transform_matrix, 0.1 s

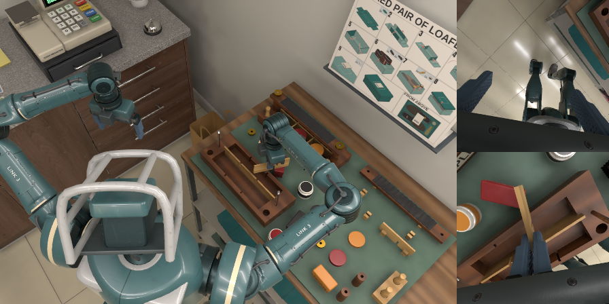R 493 -207 133, -2 0 -100, -85 -52 2, 4. L 356 216 344, 0 0 -100, 0 -100 0, 110. Base. Camera -206 -276 1254, 53 16 -83, 28 -96 0
right matrix: 0.519 -0.855 -0.024 0.493 -0.855 -0.519 0.003 -0.207 -0.015 0.019 -1.000 0.133; gripper: 0.004
left matrix: 1.000 0.001 0.001 0.356 0.001 -1.000 0.000 0.216 0.001 0.000 -1.000 0.344; gripper: 0.110
base: 0.000 0.000 0.000

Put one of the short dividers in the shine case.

right matrix: 0.639 -0.768 -0.027 0.495 -0.768 -0.640 0.008 -0.165 -0.023 0.016 -1.000 0.134; gripper: 0.000
left matrix: 1.000 0.001 0.000 0.356 0.001 -1.000 0.000 0.216 0.000 0.000 -1.000 0.344
